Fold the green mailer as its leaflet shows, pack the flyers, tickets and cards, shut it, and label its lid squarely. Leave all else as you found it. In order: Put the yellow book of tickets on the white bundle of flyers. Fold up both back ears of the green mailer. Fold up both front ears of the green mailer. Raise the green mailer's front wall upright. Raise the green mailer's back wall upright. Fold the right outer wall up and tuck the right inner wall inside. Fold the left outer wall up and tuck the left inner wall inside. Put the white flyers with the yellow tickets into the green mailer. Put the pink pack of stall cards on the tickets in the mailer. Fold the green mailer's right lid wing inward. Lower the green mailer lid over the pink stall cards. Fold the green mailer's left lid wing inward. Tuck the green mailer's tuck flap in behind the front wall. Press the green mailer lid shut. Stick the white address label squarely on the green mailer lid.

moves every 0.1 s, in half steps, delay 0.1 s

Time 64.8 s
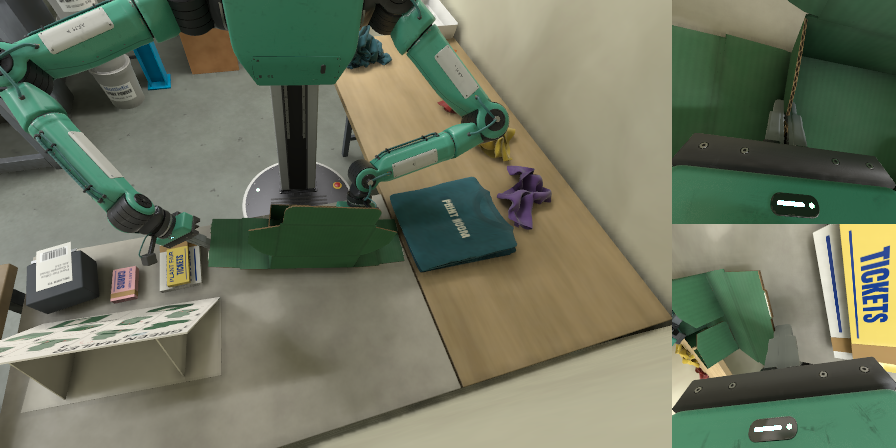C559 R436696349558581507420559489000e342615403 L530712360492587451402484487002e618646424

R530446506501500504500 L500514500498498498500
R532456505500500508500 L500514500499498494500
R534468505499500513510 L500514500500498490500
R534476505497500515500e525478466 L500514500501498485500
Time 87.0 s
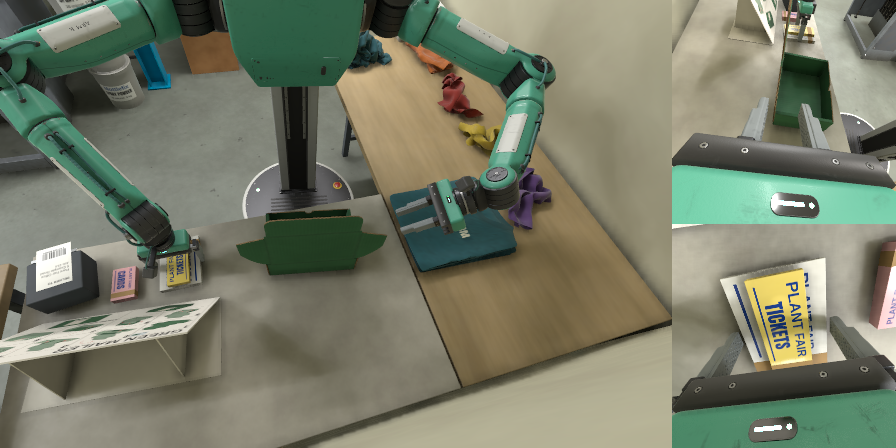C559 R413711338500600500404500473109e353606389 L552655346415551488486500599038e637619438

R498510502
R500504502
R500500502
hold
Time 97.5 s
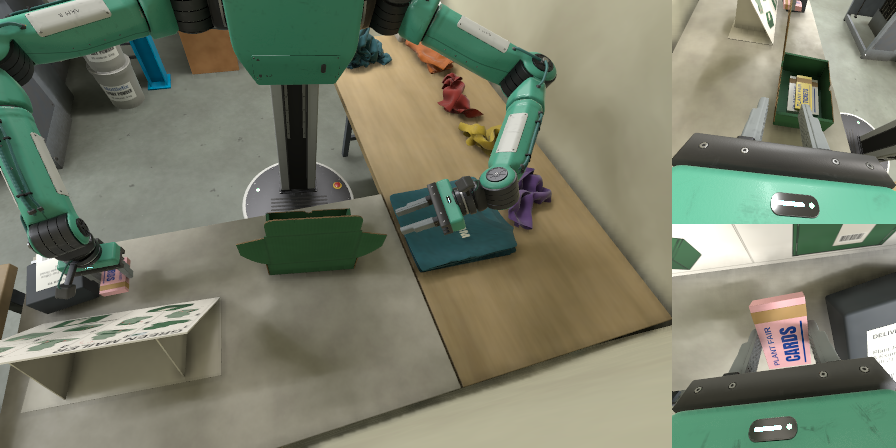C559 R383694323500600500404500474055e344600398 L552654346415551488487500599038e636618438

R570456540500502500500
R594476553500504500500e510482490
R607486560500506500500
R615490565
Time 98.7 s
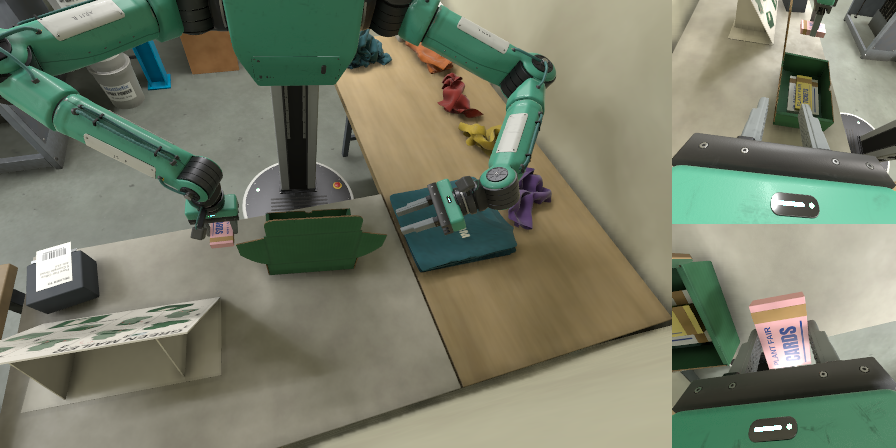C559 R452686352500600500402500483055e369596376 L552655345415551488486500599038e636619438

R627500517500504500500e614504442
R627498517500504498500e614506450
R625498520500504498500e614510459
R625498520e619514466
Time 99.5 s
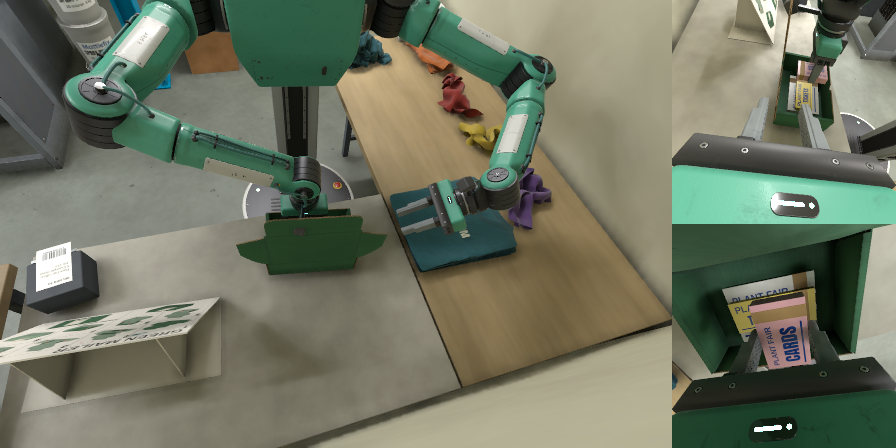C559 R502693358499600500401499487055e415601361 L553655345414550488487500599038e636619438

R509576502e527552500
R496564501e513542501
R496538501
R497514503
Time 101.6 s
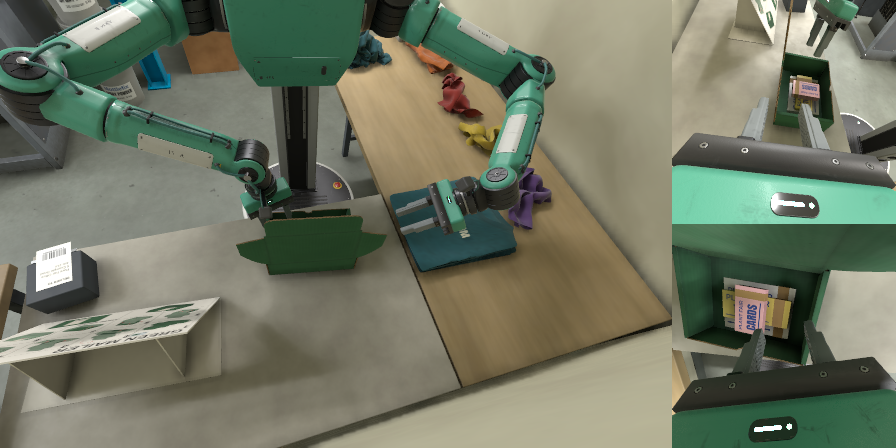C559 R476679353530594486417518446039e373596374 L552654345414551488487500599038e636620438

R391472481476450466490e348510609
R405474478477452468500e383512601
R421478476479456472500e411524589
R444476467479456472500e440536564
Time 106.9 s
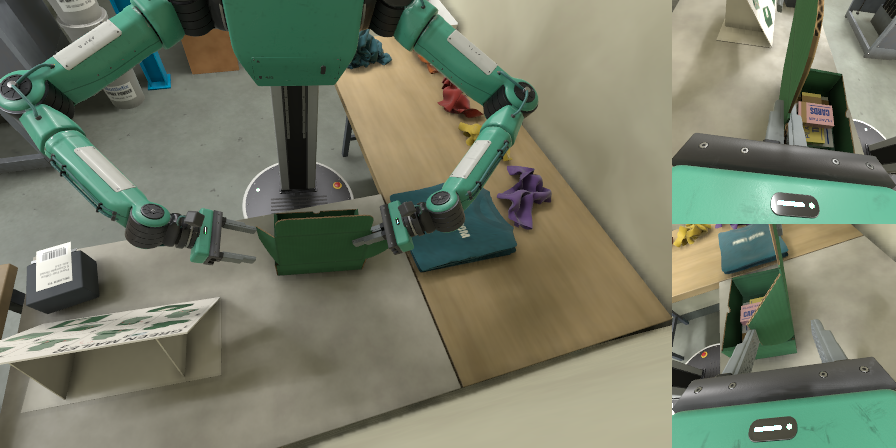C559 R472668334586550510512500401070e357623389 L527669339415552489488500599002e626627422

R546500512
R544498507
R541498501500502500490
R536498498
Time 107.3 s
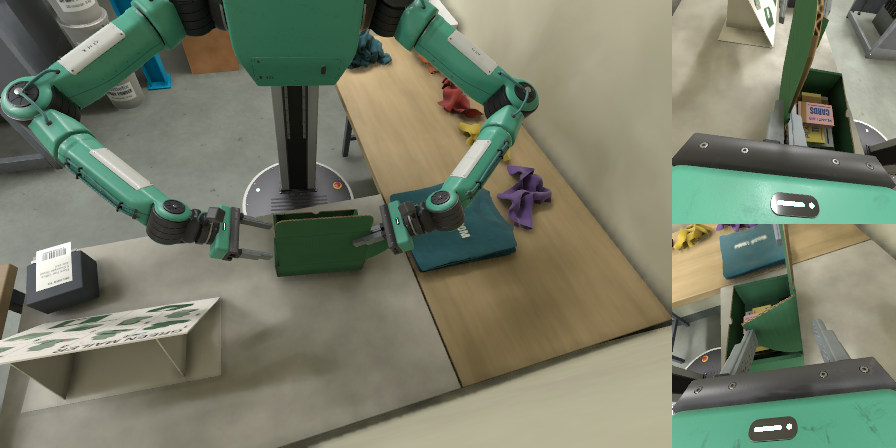C559 R481668336586550510512500401070e361624385 L527669340415552490488500599002e626627422

R532498495500502500483
R527498492e523498483
R521500493498500500488e519498486
R512500499e512500491
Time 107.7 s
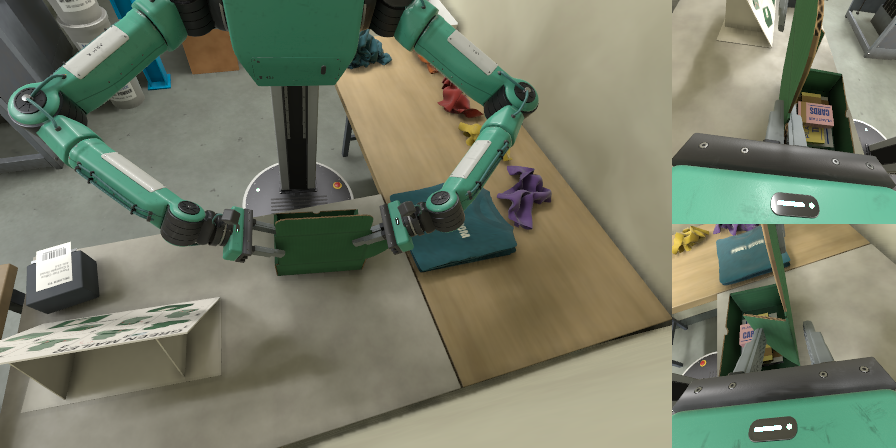C559 R487668335586550510511500401037e365624382 L527669339415551490488500599002e626627422

R505500503500500500485e505502497
Re505502497
R502498500
R502498498500502500479
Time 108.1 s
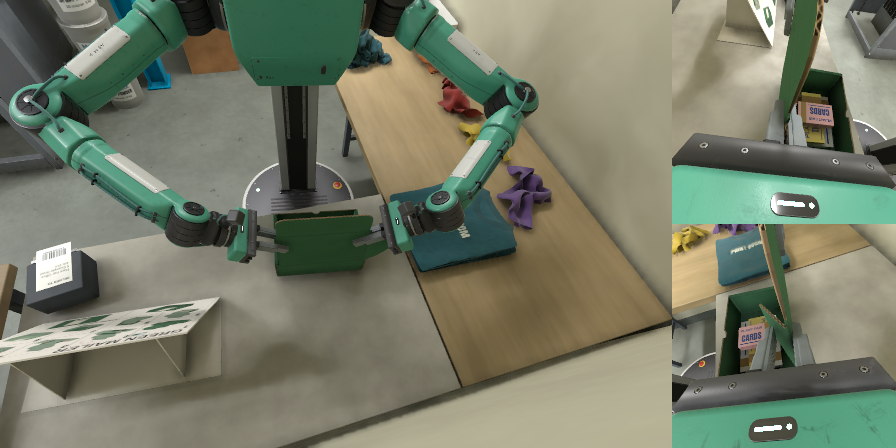C559 R488668335586550510512500401020e366624381 L527669339415552490488500599002e626627422

hold
hold
hold
hold
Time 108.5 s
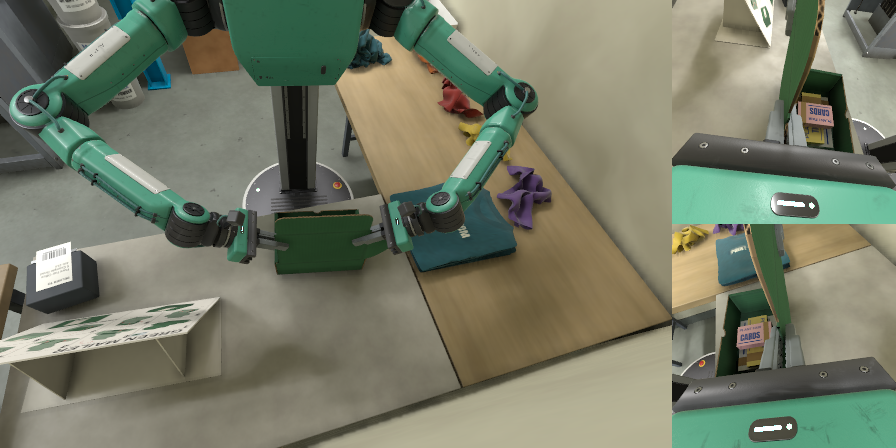C559 R488668335586550510512500401005e366624381 L527669340415551491489500599002e625627422

hold
L500498502500500500500
hold
hold
R500498502
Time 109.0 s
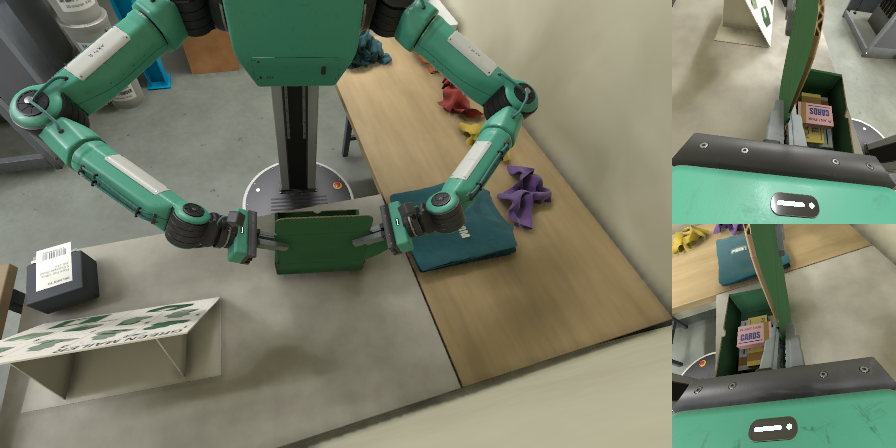C559 R489668335586550511512500401005e366624381 L527669340415551491490499599002e625627422

L498498502498500500518
hold
hold
hold
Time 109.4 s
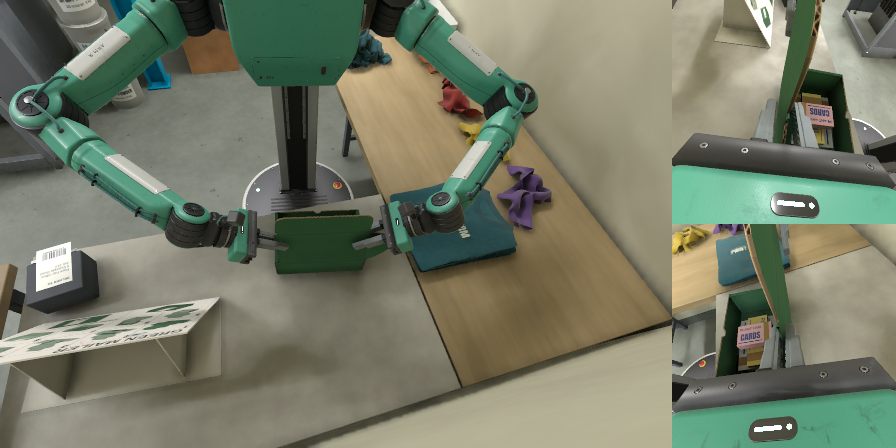C559 R489668335586550510512500401005e366624381 L527669340415551491490500599020e625627422

hold
L526486505500498502500
L559470509500498502504
L580456509
L579452505500500500505e525474529
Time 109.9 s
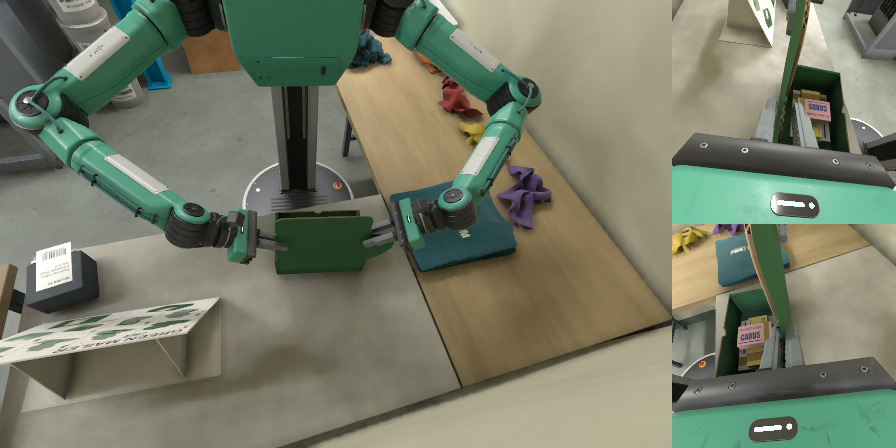C559 R489668335586550510511500401005e366623381 L537664341414551490489500599024e630625427

L558470483e504484499
L528496459500500500497e484500473
L502530463
L491560486500500500515
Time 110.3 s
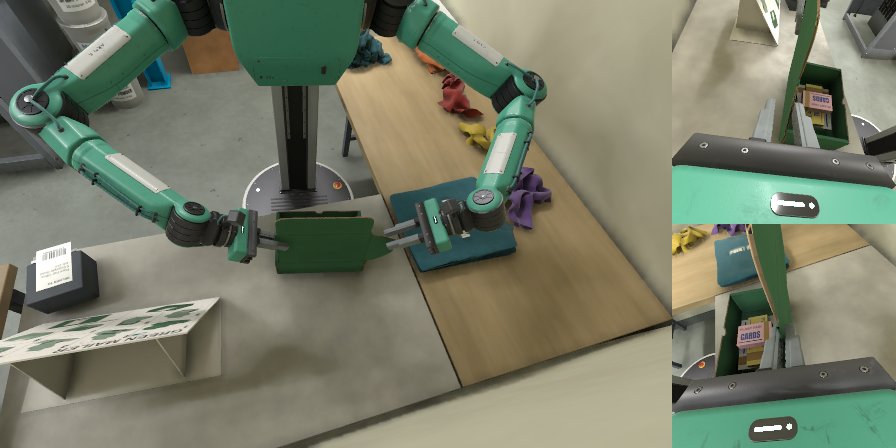C559 R489668335586550509510500401005e366623381 L545662334414551491489500599023e629624425

L490554508
L493524522500500500520
L491502526
L484498528498500500508
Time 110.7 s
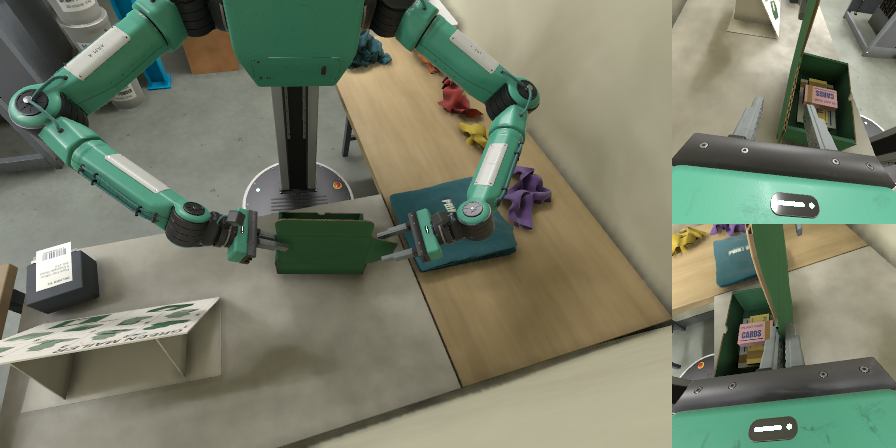C559 R489668335586550509510500401005e366623381 L543670337414550491489500599051e629628427

R499498506496498499500 L472498531496500499500e506496509
R499498513491498498500 L466498530489500498507e506496509
R496500519483500498500 L458500534483500498500e507500513
R495500524477500497500 L453504537477500497504
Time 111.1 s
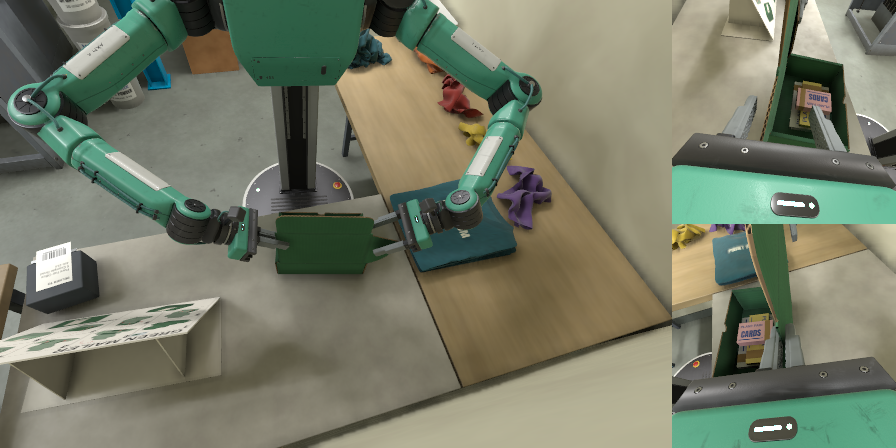C559 R489668337586550506511493401005e364623383 L536670343415550487489507599066e631627430

R494504530471498496500 L453506537471500496500
R495506532466498495500 L459510536464500496500
R493510534462498494500 L468512534462500496500
R493512534462498494500 L478512531462500496496
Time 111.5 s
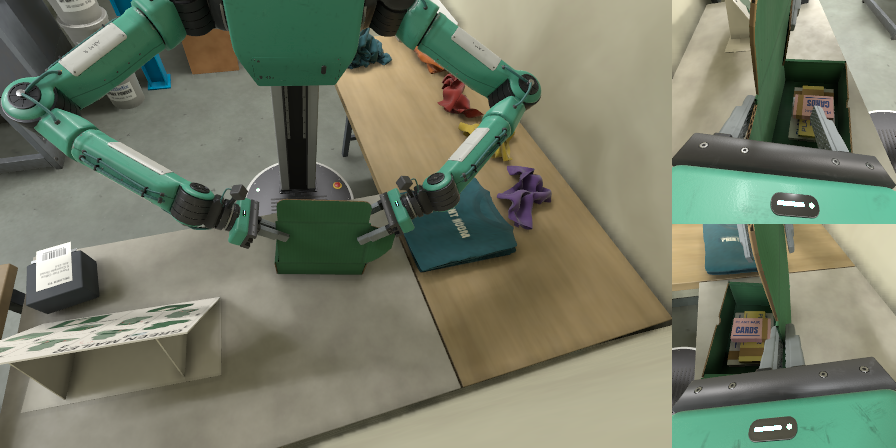C559 R488669343588548494510469406005e359624387 L528672351416548475489531594070e633630436

R493516534462500496500e481494514 L488514529462500494500
R493518534462500496500 L494516528462500494493e509512531
R494518530465500498500 L497516523466500495500e509514531
R495518522473498500500e496492501 L498514519472500496500e503518524
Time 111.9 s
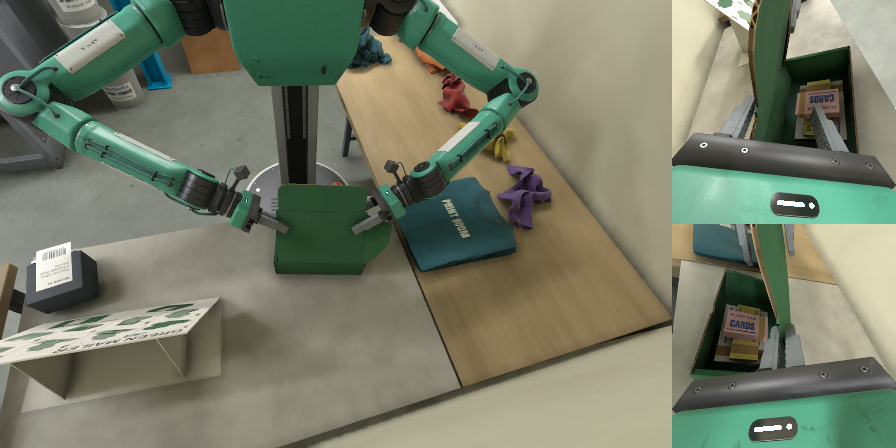C559 R487672349589541481508444418005e355620389 L526675357417542462491556583064e635632443

R496516519477498499500e493524514 L499512515477500497500e503518522
R497516523477498497500e487564534 L499512515477500497500e501520522
R497520525472500496500e484592551 L498516519471502496500e496532529
R498524527468500495500 L496520521464502496495
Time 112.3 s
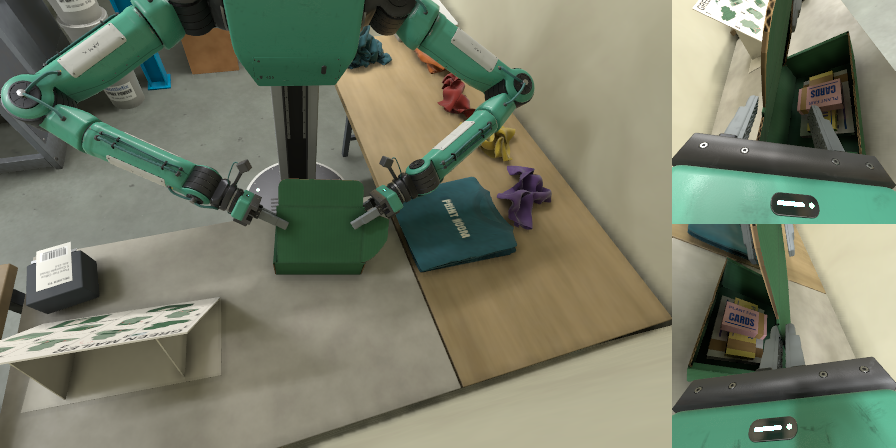C559 R487676353590535474508429430005e352632396 L526679360418536455493571571063e635637448

R498528527464500496500 L496524521462500496500
R497526523467500497500 L498522517467500497500
R499516515481500498500 L500514510479500498500
R499506506 L501504504
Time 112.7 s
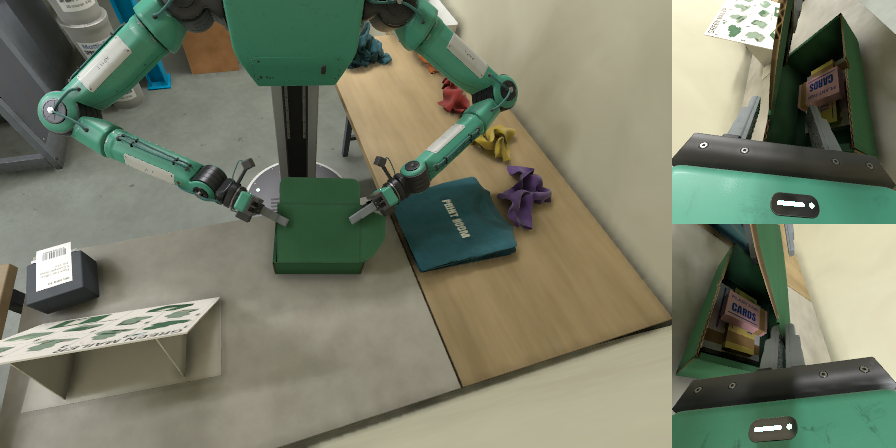C559 R486680357591527467506415448005e351648408 L526683363419527449495585553058e633648458

R500502502
hold
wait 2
L501496504
hold
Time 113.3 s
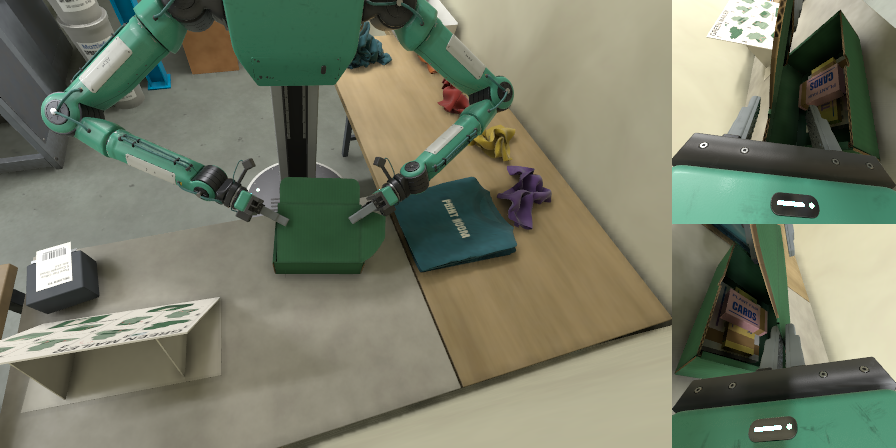C559 R486680357591527467506415448005e351648408 L526683363419527448494585553058e633649459

hold
L503496505502500500497
L522486518504500499500
L541472528510498500478
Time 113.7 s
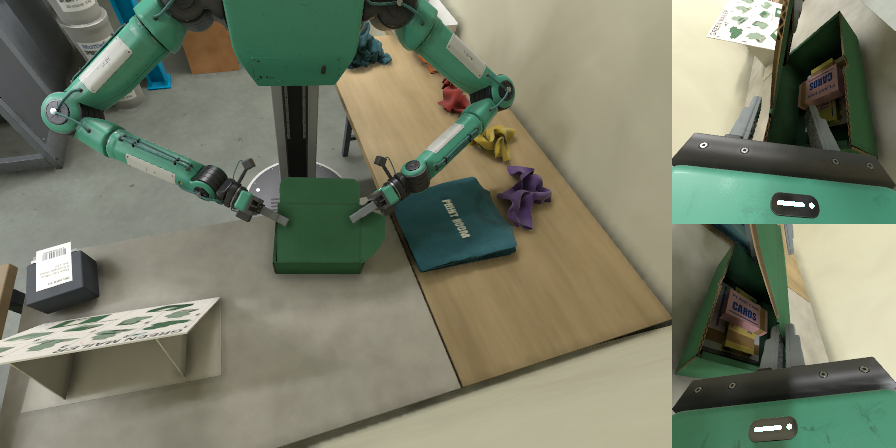C559 R486680357591527467506415448005e351648408 L528682364419528449495584554055e634646460

R500502502500500500500 L534458523527498502500e530436508
L515450513542498503478e524432480
L501446504551496501500e517438466
L492444502555494498496
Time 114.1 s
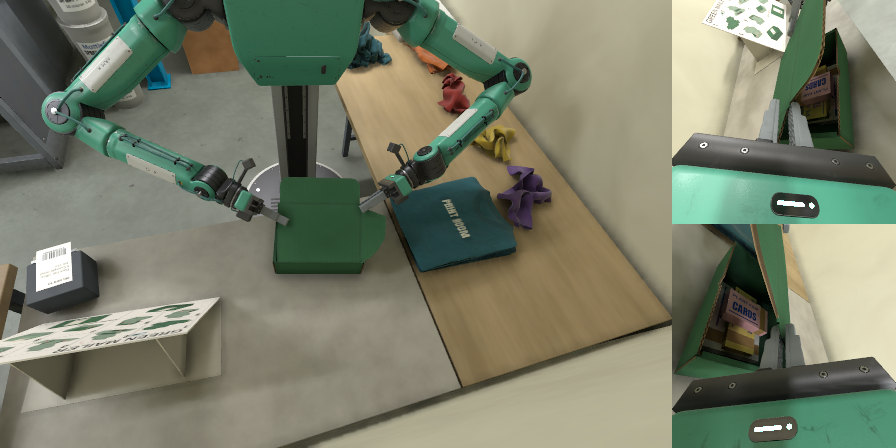C559 R486680357591525468505415448005e351648408 L533673368420540456493567574012e640633459

L470448504545490492500
L445460512536488486500
L418468516529488481496
L391474516527486476500
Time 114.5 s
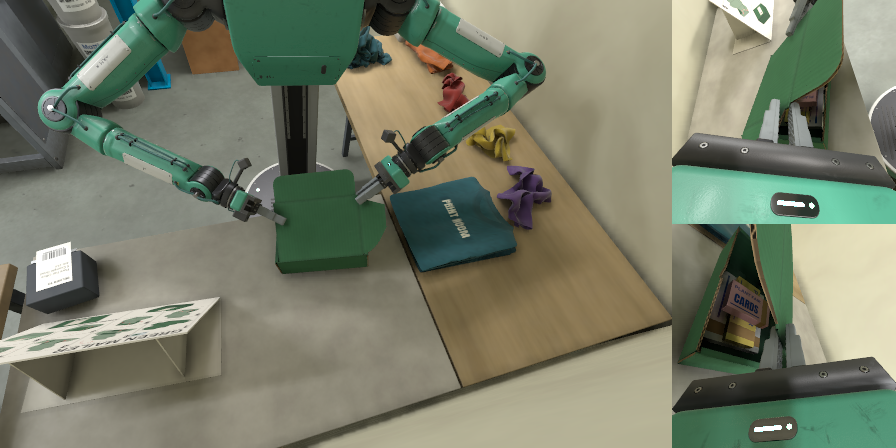C559 R483679356591523466502415448006e349647410 L527665369430561462493546588012e638626447

L366480513527484474500
L350486508527484476500
R500502498500500500500 L505498495500500502500
R504502501 L512502497498498502500
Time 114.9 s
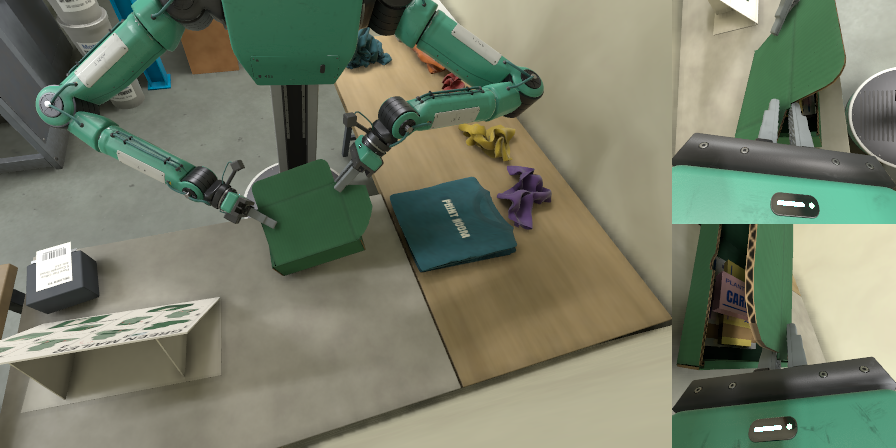C559 R479679354590523463500414448008e348647412 L517660373443575466495539592013e632626432

hold
hold
hold
hold
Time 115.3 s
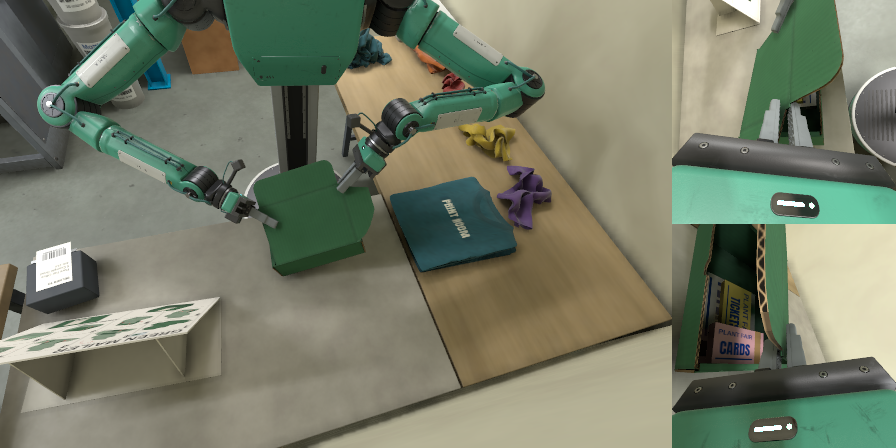C559 R480678353590522463499415447007e348647412 L518661372443574464496541591012e633626433

R503510503497498507510 L503504503503496505500
R510510506498496509505 L511510506502496508500
R518506508498492509500 L520520508501498512500
R523510511497490507500 L524524509499498515500
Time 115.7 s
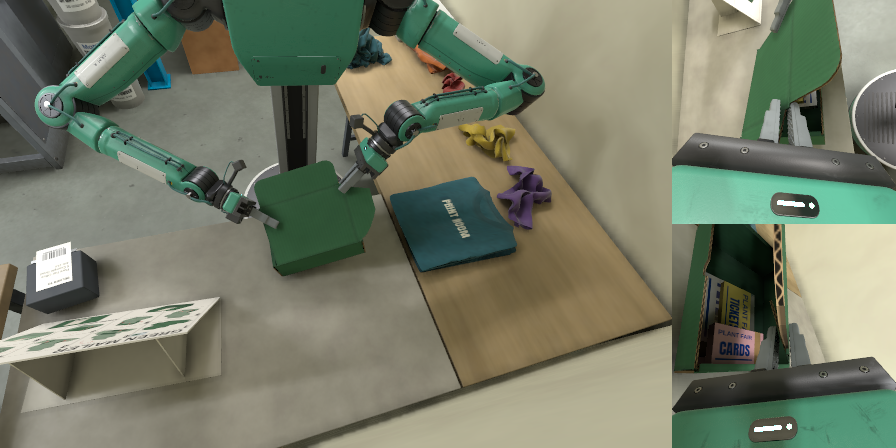C559 R481679354590524465502415448014e349645409 L520662373440571463494542591011e635626438

R527510512499490506500 L528530508500498518500
R532512515501488506500 L529534510498496519500
R534514515501488506500 L527536510498496519500
R532514515501488506500 L524534509500496518500
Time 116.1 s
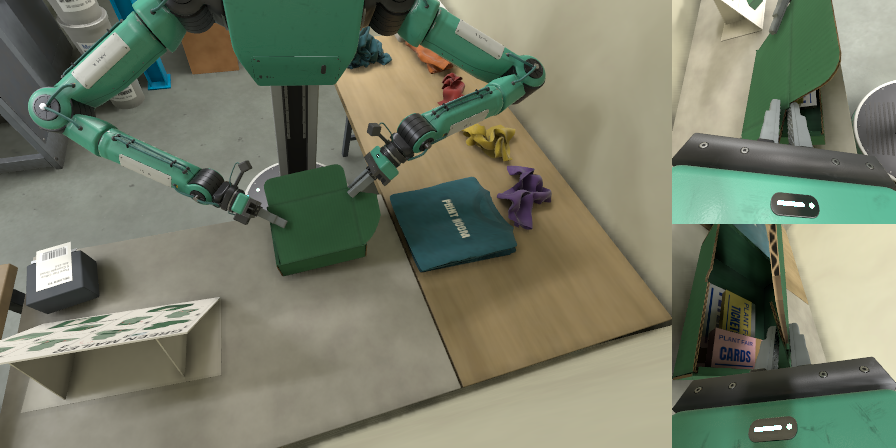C559 R487680355592526471509415449014e352640401 L527669375431561461489544589011e639627451

R530514514501490506500 L522530505501496516500
R523514511501490504500 L517524504501496514500
R516514509 L511518504502496510500
R512512508500496502500 L507516503504496507521
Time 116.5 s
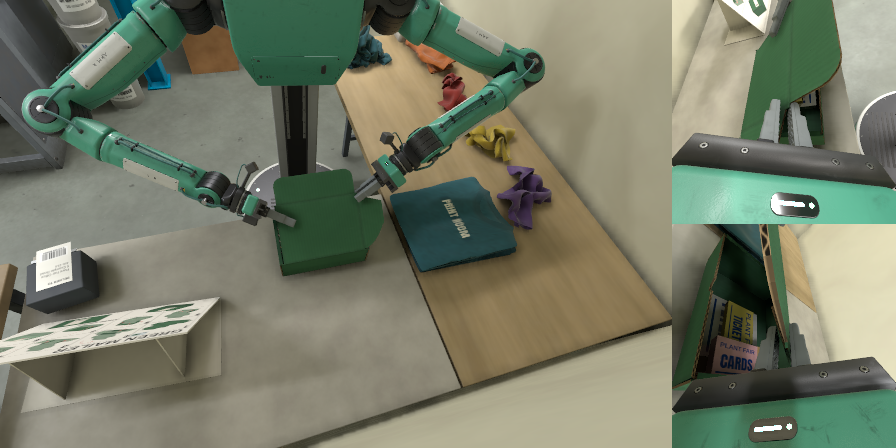C559 R491681357593529477514415449014e356636395 L531675376425553460485544588011e641627457

hold
hold
hold
L503498503
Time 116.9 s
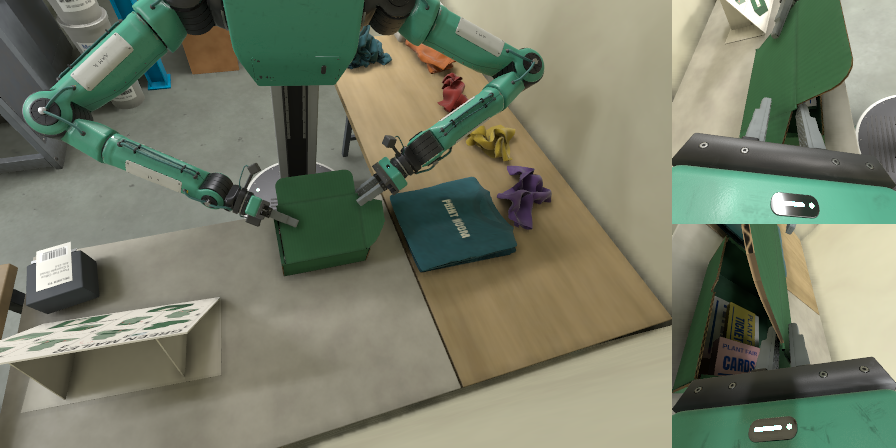C559 R492682357593529478515415449012e357636394 L531676376425553460482542589032e641627457

L517486513
R500502500500500502494 L533474521
R500502502500500502494 L541468526500500500503
R500502502502500502495 L543468527498500500504
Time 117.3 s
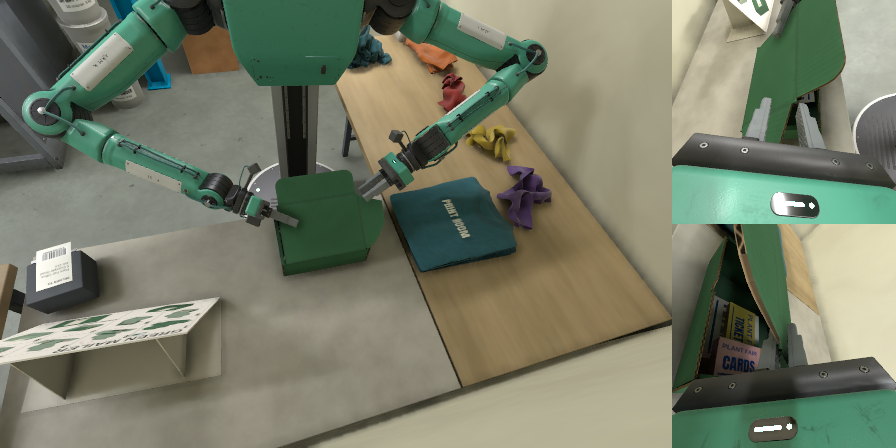C559 R492682357593529479515415449009e357636393 L537672379425553460482542589035e644622464

L542468525
L540470524500500500500
L524482515
L508494507
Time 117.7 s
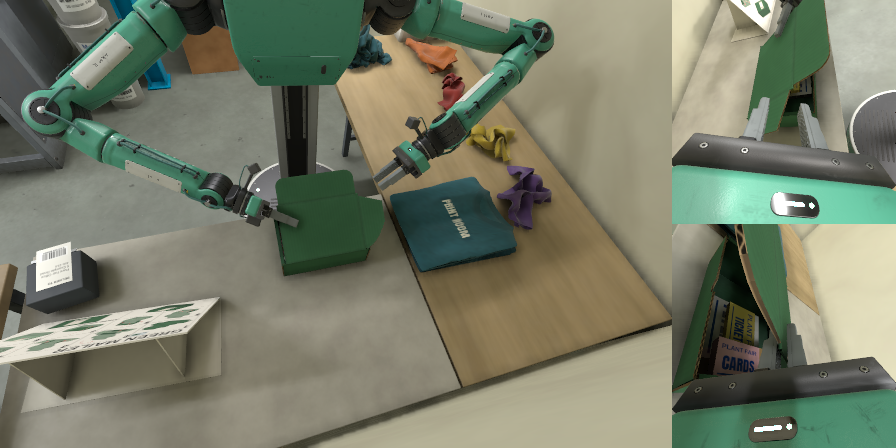C559 R492682357593529479515415449008e357635393 L545666383425553460482543589036e646615474

hold
hold
hold
R497504507500504500500
R496504511500508500500
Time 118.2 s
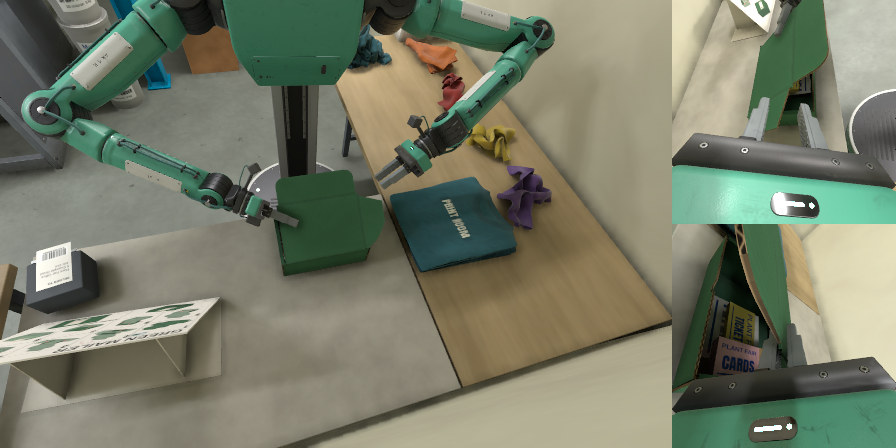C559 R493682357593530478515415449008e357637395 L545666383425553460482543589036e646615474

R497500513502510500500
R496498511506512501500
R499496506508514500500
R498494502510514500500
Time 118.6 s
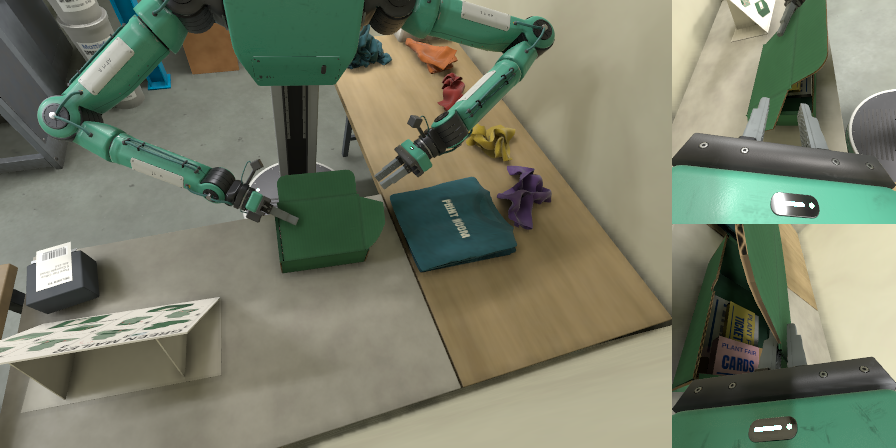C559 R492681359591531472512416447008e355649404 L545666383425553460482543589036e646615474

R499490496516510500500e505520513
R500486492523506501500
R501482485529504502500
R500480482533504503500 L498500502502500498504
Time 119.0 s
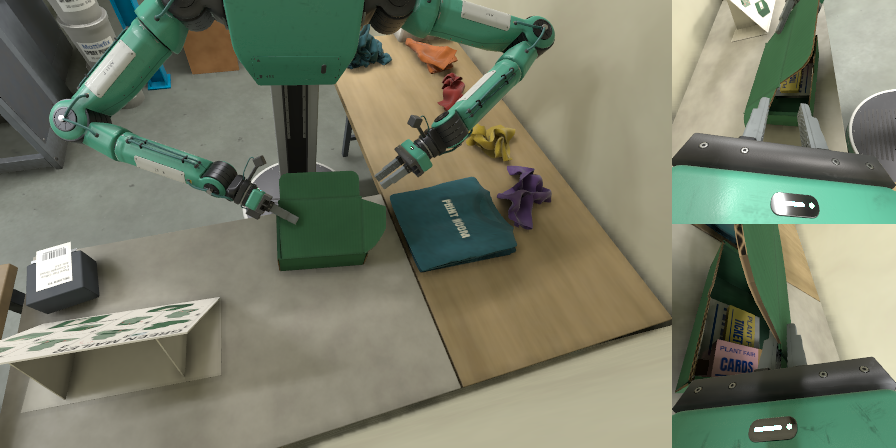C559 R492679358589535471510423437008e356648402 L545666383425553460482543589036e646614474

R501478477535504502500 L494502499510498488500
R501480475538504504500 L491506496517498474505
R500482471538502504500 L490510494521496467500
R500482471538502504500 L492510493521494467504
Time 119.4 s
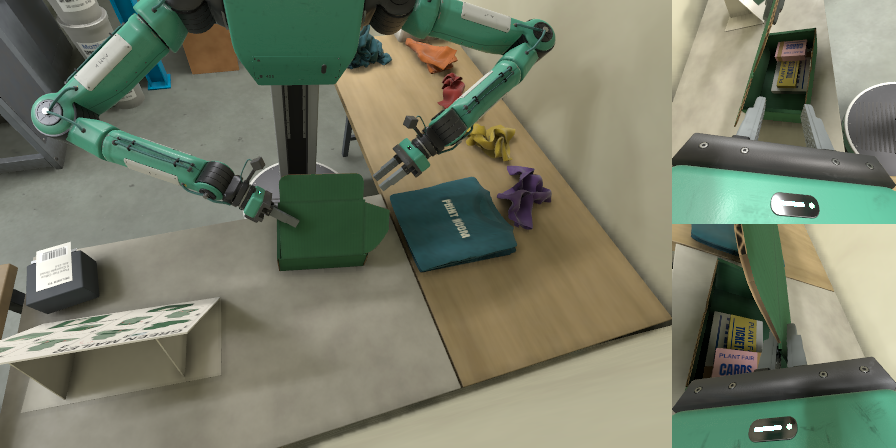C559 R493674353587544480511443419008e358636392 L544667383433565464486537592045e645616467

R501486469538504504500 L490510494521494467500e486514425
R501488469538504504500 L486512491523494466507e480514410
R501490467538504504500 L469520482525494464500
R501492467538502504500 L453530473526494459508
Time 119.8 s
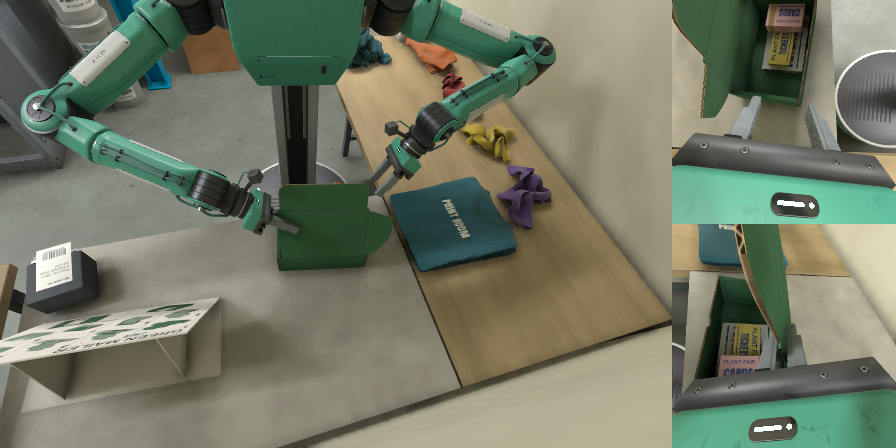C559 R494671347586550492511467406008e362633387 L542670381453584474490525596056e640620448

R501494469536502504500 L439536466527494457500
R502496471532504505500 L435536463529494457507
R501498475528504504500 L433538466529494457500
R500500482521504504500 L433540468524496462500
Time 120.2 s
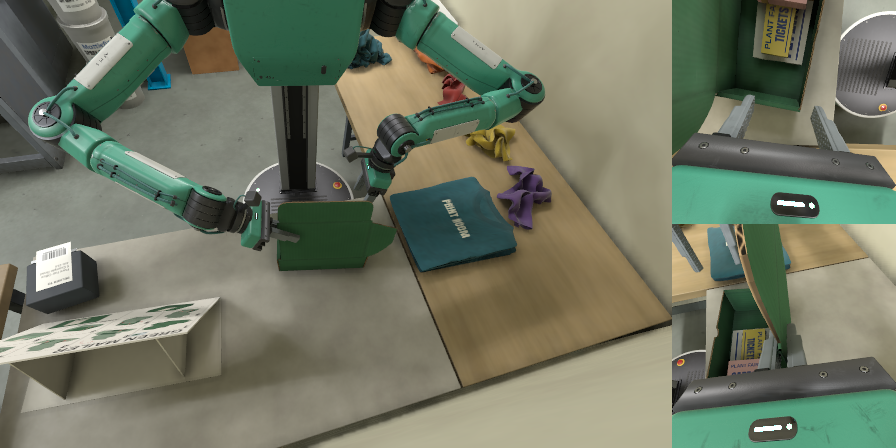C559 R494669340585552505511492401008e368634383 L529678373482598491491507599071e620626415

R500502490513502503500 L434542471517498474500
R500502498 L437542473509498486500
L438542477
L442540480e441518466
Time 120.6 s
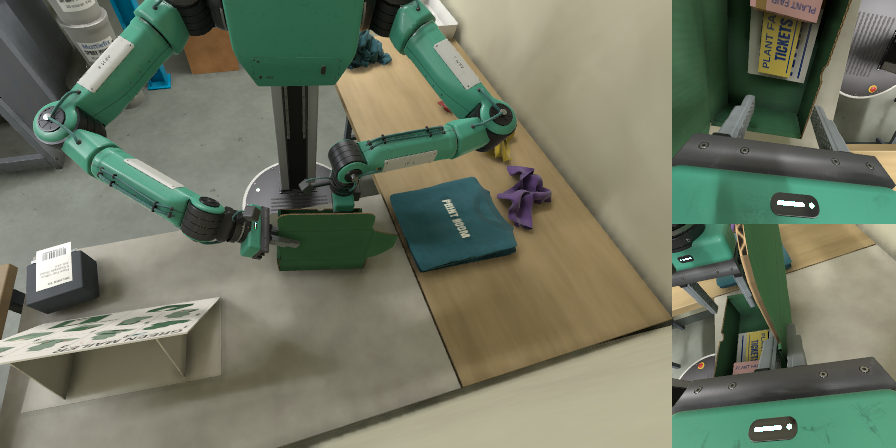C559 R494669338585552509511499401008e369634383 L516687366499600502489498599071e601630399

L464524487e465510481
hold
L500498502500500500500
hold
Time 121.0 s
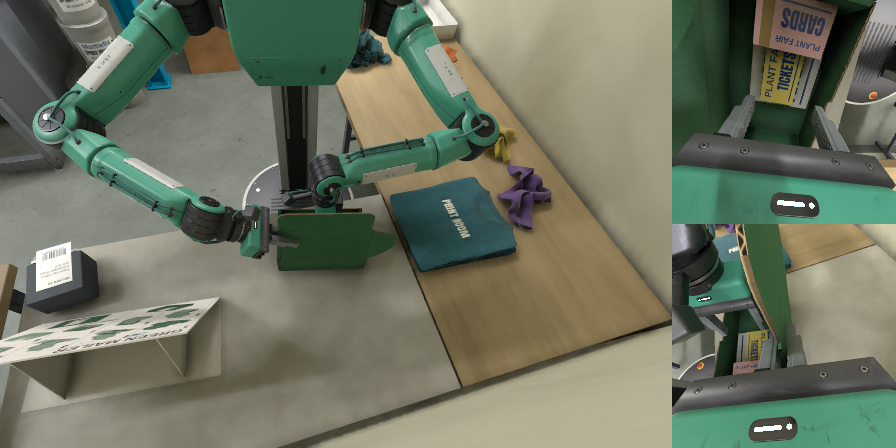C559 R494669338585552509510499401008e369634383 L509692364499600502489498599071e596631397

hold
L495534497498504500500
L492566492496506501500
L492576493
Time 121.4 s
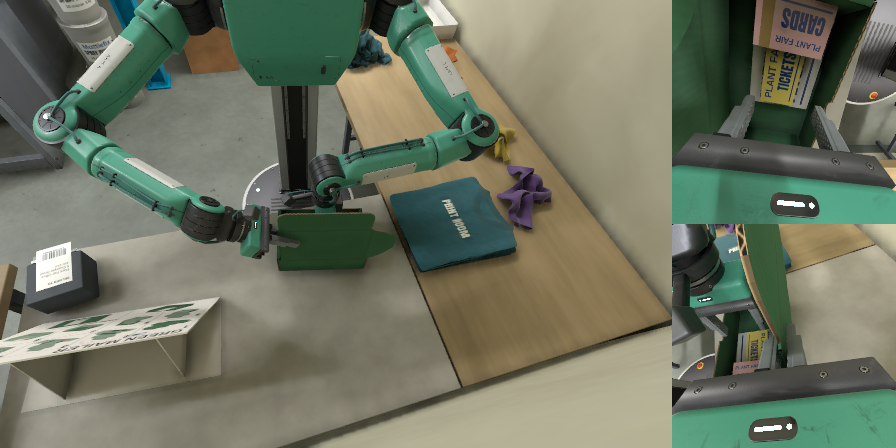C559 R494669338585552508510499401008e369634383 L508697364500600501491499600071e595635397

L494564493498502498500
L498550498
L500532500498502500500
L510516500
